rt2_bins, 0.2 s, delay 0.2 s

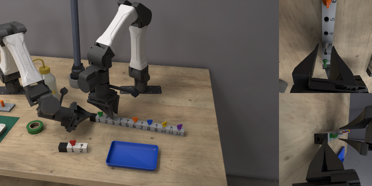R 282 88 32, -17 88 -45, -8 44 89, 0. L 297 186 44, 1 0 -100, 91 -42 1, 32. Camera 1117 256 710, -82 3 -57, 3 100 1

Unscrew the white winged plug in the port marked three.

0 128 128 128 128 128 128 255 128 128 128 128 128 153 255
